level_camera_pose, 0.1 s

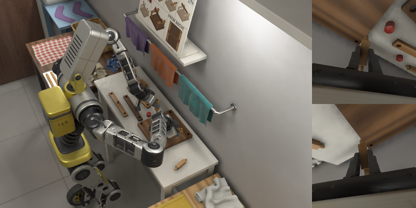R 132 1381 1189, 47 83 31, -28 -19 94, 19. L 19 1382 1391, 50 83 25, -67 19 71, 19. Base. Camera 1485, 1 70 71, 100 -1 0
R533845547547583531472481594019 L505845598550583525433519571019 B500500500

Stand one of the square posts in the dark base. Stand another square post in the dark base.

R534845550554578532463488592000 L508845597554579529440512579000
